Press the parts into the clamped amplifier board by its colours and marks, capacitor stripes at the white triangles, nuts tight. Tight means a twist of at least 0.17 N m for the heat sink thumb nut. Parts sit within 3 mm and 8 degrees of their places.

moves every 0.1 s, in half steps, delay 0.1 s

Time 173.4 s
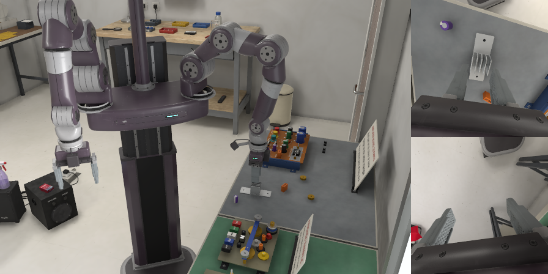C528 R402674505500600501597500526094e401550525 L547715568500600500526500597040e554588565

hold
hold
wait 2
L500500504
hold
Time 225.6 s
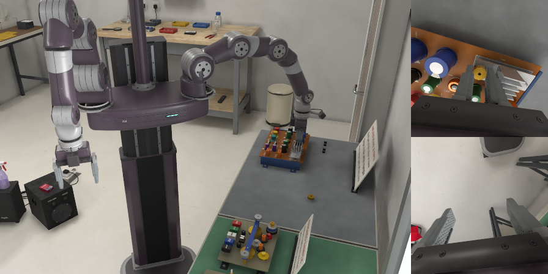C528 R402674505500600501597500526094e401550526 L603717639500600501460501408024e565603624

L499498498500604500500
L499498498498604501500
L497498499498606501500
L497498499498606501500
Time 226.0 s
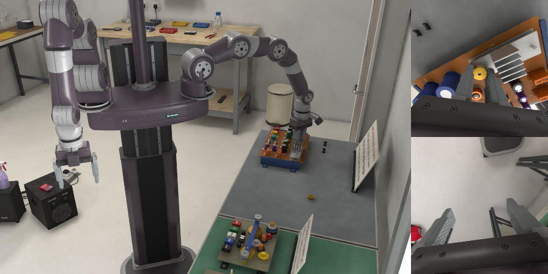C528 R402674505500600501597500526094e401550526 L603718639500600500406500465024e565603625

L497498499498604501500
L497498499498604501500
L497498499500604500500
L497498499500604500500
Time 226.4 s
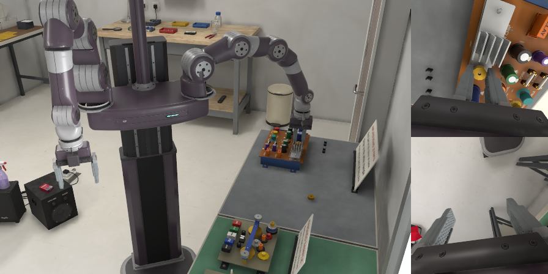C528 R402674505500600501597500526094e401550526 L604718639500600500410500543024e565603625

L497498499500606500500
L497498499500606500500
L497498499501604502500
L497498499501604502500
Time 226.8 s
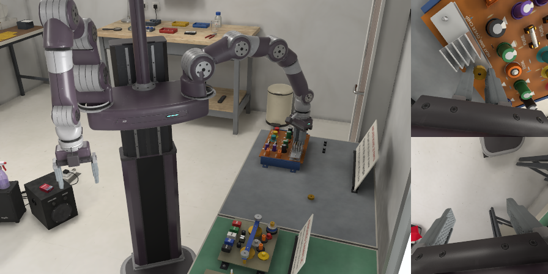C528 R402674505500600501597500526094e401550526 L604718639500600500468500595024e565603625

L497498499500604500500
L497498499500606500500
L496498500500606500500
L496498500500604500500
